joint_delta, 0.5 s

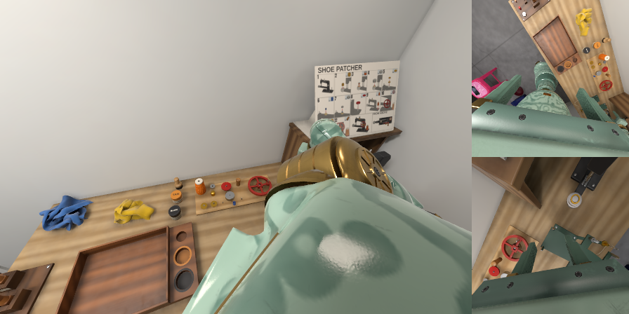R joints -50 22 73 127 92 -126 104, 51 -600 988, -2 -26 -97, -100 6 0, 56. L joints 140 12 -100 76 -91 125 -160, 410 38 1367, 0 0 -100, 0 -100 0, 110. Torso joints 405. Base. Head -60 42. Camera 86 -73 1449, 37 -64 -67, -87 -50 0

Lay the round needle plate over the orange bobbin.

R579579319551441513484500 L500500500499500501499500 B500500500
